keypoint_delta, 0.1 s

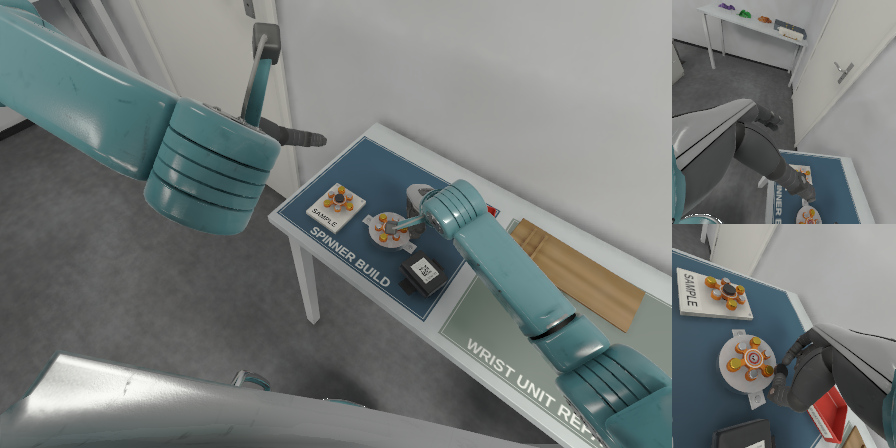R 159 582 386, 0 100 0, 3 0 100, 8, tips 17 30 107, 18 61 108, 7 44 66. L -75 290 324, 48 59 65, 87 -29 -39, 96, tips 15 12 123, 21 -106 124, 4 -106 125. Base. Camera 626, 0 83 55, 100 0 0

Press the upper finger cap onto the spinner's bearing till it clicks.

R473501502501501505501500496t500501499i500496498m500500500 L500500500 B500500500
